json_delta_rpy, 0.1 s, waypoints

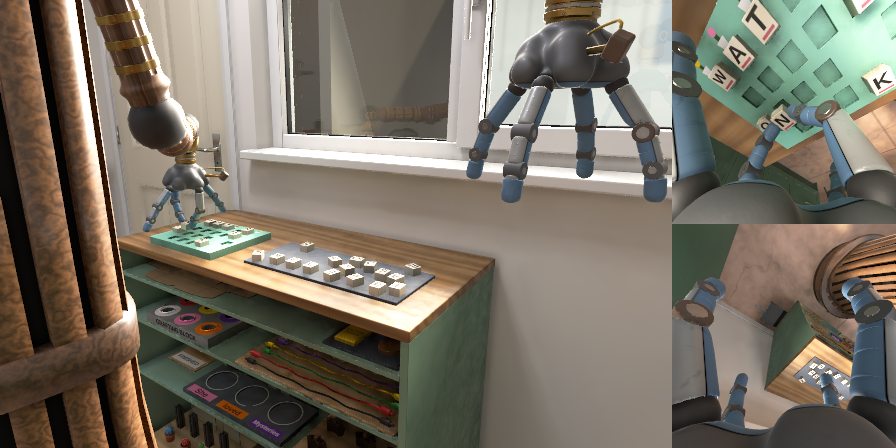R 416 -417 320, 0 0 -100, 0 100 0, 195, tips 0 -110 179, 109 0 179, 0 109 179, -109 0 179. L 420 650 63, -2 10 -99, 18 -98 -10, 22, tips 0 20 179, 136 0 165, 0 -22 179, -136 0 165. Base. Camera -180 -648 419, 66 70 -26, 73 -69 -1

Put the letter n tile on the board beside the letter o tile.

{"right": {"position": {"x": -0.1, "y": -0.4, "z": -0.1}, "rotation": {"roll": 0.0, "pitch": -0.1, "yaw": 0.0}}, "left": {"position": {"x": -0.2, "y": 0.6, "z": -18.6}, "rotation": {"roll": 0.0, "pitch": -0.1, "yaw": 0.1}, "grip": 0.04, "thumb": {"thumb_x": 0.0, "thumb_y": -3.2, "thumb_z": -1.9}, "index": {"index_x": -0.3, "index_y": 0.0, "index_z": 0.2}, "middle": {"middle_x": 0.0, "middle_y": 5.0, "middle_z": -2.1}, "ring": {"ring_x": -0.7, "ring_y": 0.0, "ring_z": -0.2}}, "base": {"forward": 0.3, "left": 0.0, "turn_left": 0.0}}
